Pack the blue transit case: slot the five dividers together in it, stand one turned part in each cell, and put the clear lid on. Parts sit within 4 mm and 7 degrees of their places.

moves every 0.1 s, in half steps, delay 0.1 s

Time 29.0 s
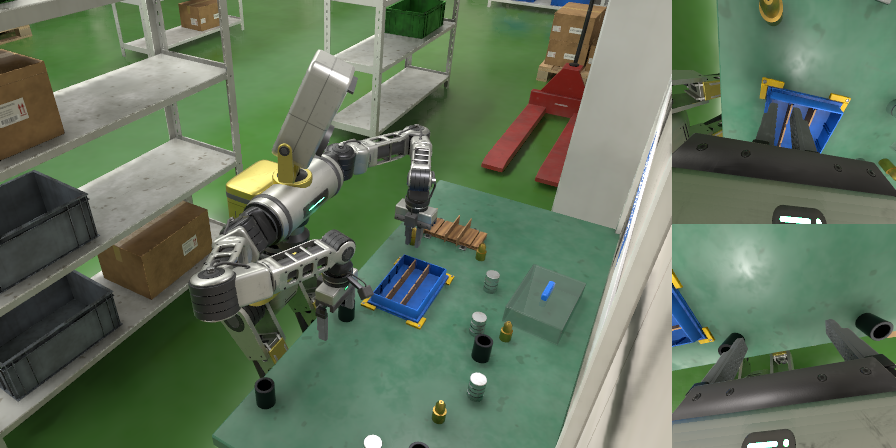C535 R499731485500600500449500414110e444669439 L555743578500600500586500449019e561693649

L538500597
L538500597
L540500597
L540500597
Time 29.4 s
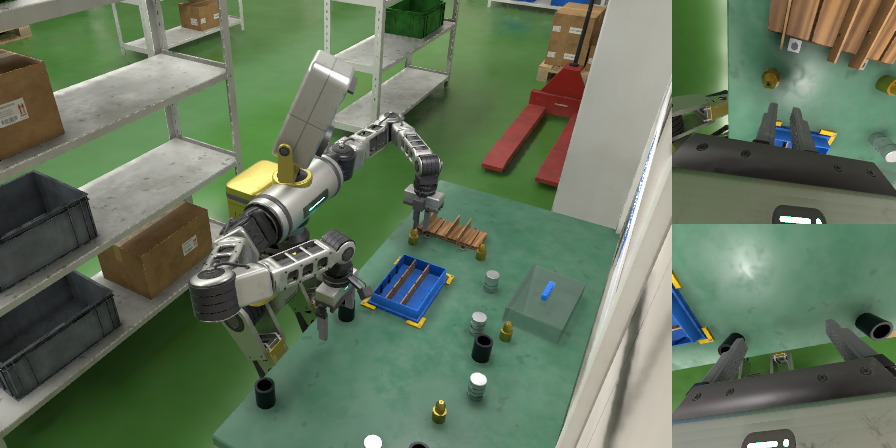C535 R499731485500600500449501414110e444669439 L565742601500600500586500449019e543690668

L540500597500500500500
L538500595
L535504586e450494521
L530508575e464498512
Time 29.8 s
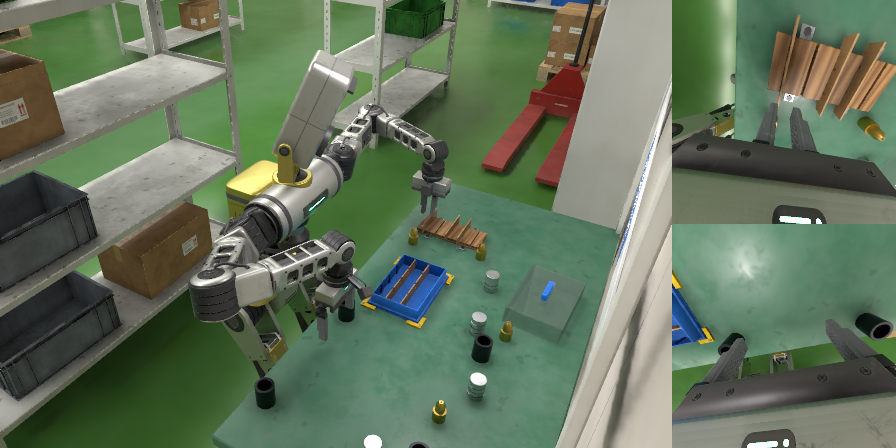C535 R499731485500600500449500414110e444669439 L572742619500600500586500449019e527687676

L521520550e477500509
L512530528
L505530511
L501526504
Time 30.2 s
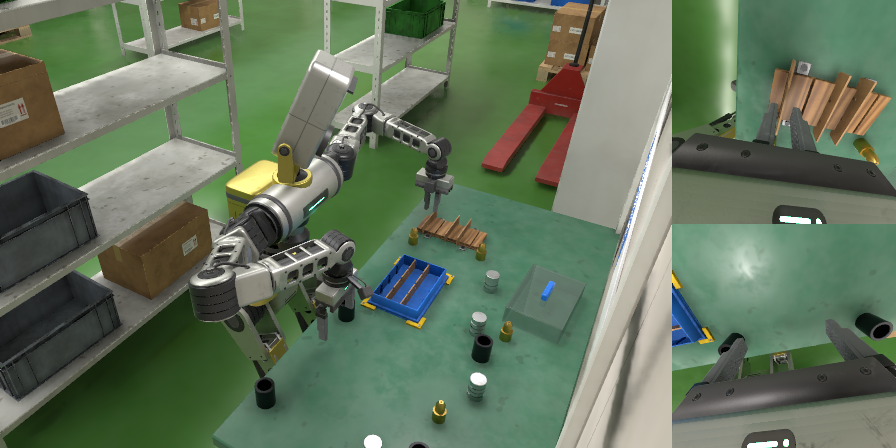C535 R499731485500600500449500414110e444669439 L577747631500600500586500449019e522687678

L500516500
hold
hold
hold
L499510498
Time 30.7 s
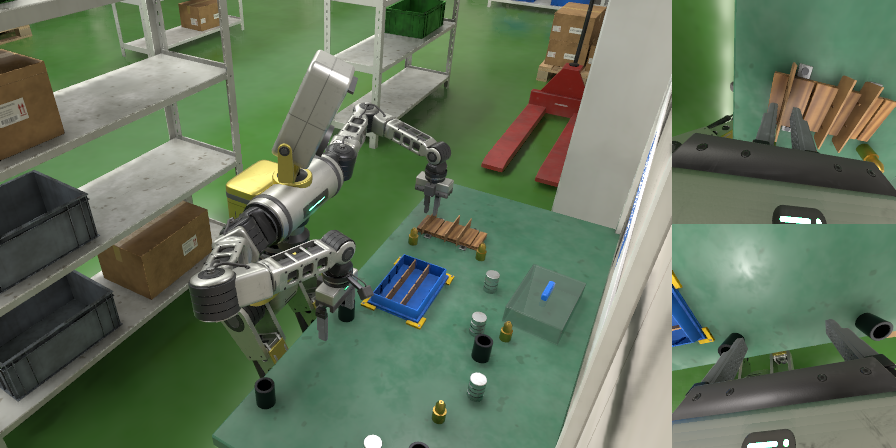C535 R499731485500600500449500414110e444669439 L577750632500600500586500449019e522687678

L501522498
L501530498
L500530500
L498520501
